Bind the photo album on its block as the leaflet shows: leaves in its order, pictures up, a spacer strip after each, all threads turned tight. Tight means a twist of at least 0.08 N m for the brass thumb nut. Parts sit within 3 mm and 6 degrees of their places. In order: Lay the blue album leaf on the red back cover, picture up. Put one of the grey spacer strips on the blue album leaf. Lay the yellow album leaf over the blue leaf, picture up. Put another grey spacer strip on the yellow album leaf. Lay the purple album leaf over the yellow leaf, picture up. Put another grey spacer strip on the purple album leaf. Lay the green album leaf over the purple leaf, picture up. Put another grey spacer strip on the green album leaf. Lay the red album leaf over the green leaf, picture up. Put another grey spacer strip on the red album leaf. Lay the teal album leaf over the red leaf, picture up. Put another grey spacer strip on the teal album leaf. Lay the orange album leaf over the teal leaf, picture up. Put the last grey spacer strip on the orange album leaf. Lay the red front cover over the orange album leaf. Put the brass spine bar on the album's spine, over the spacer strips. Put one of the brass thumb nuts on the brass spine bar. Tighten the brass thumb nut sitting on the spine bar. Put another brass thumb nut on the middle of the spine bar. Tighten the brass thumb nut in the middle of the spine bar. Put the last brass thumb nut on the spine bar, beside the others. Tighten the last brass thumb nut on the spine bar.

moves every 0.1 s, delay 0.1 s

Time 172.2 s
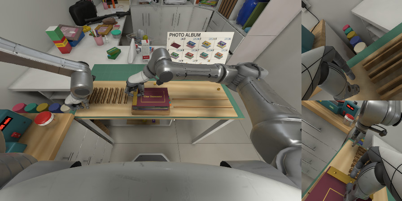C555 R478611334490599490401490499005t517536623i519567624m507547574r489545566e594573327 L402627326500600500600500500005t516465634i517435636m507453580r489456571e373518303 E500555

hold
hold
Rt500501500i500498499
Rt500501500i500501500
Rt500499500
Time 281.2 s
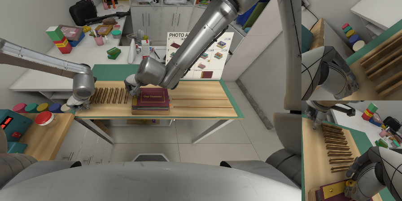C555 R477608334501600500420501561021t516532634i526569635m507570635r489543567e560496324 L403630326500600500600500500000t517459633i518438634m507453579r489456569e373521304 E500555

R502499501499438501500i500499500
R501499501499438501500r500500502e499526512
R500500501498438500500r500500501
R500500501498437499500
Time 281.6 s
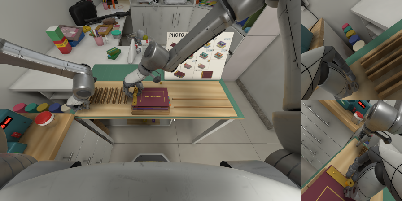C555 R478607334500600502403500476021t516532634i526569635m507569635r489543571e567503328 L403630326500600500600500500000t517459633i518438634m507453579r489456569e373521304 E500555

R499499501498438499500
R499499500499438499500
R499499500499438499500
R499499499499437499500e442515498
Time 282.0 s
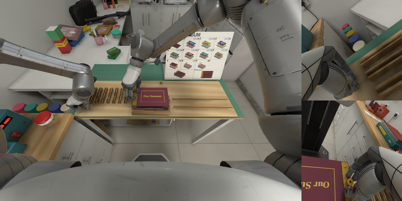C555 R478607335499600501457501410020t516532634i526568635m507569635r489543571e553512332 L403630326500600500600500500000t517459633i518438634m507453579r489456569e373521304 E500555

R498499499499451499500
R498499499500475498500
hold
R500499499500499499500
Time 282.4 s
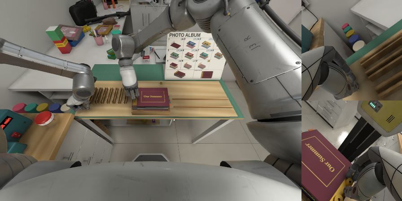C555 R478608335500600500522500402020t516532634i526568635m507569635r489543571e537516331 L403630326500600500600500500000t517459633i518439634m507453579r489456569e373521304 E500555

hold
hold
R500500499500501500500t500503500i500497500m500497500
R501500499500503500500t501505500i500496500m500496500
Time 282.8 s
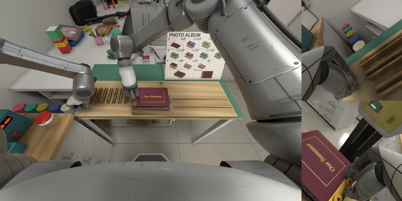C555 R478607335500600500523500403020t516532634i526568635m507569635r489543571e536516331 L403630326500600500600500500000t517459633i518438634m507453579r489456569e373521304 E500555

R501500499500505500500i500496500m500495500
R501499499500510500500t501504500i500495500m500495500
R501500499500522501500t500499500i500495500m500495500
R501500500500535501500i500501500m500495500
